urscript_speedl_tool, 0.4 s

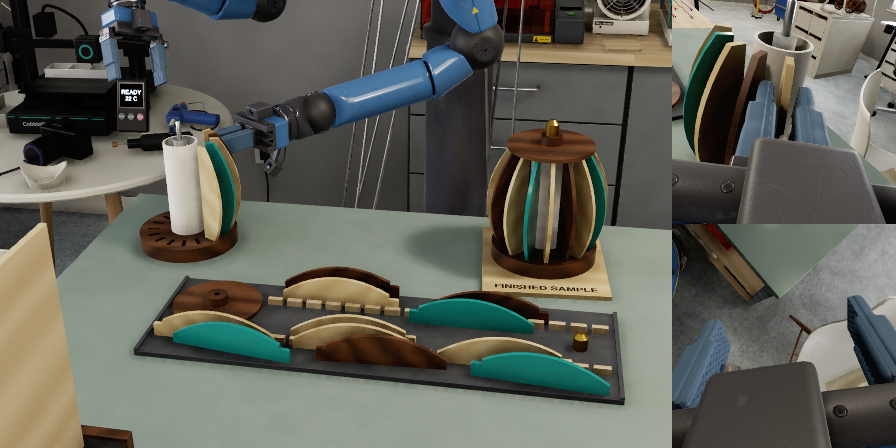R -379 521 1728, 14 85 -51, -66 -31 -69, 94. L -216 579 1518, -74 0 -67, -67 0 74, 17. Base. Camera 1593, -1 43 90, 100 2 0

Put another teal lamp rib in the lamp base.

speedl(in_tool([0.000, 0.000, 0.000, 0.00, 0.00, 0.00]), a=5) # right
rq_move(0) # right
speedl(in_tool([0.010, -0.025, -0.081, 0.09, -0.05, -0.06]), a=5) # left
rq_move(220) # left
set_base([0.000, 0.000, 0.000])
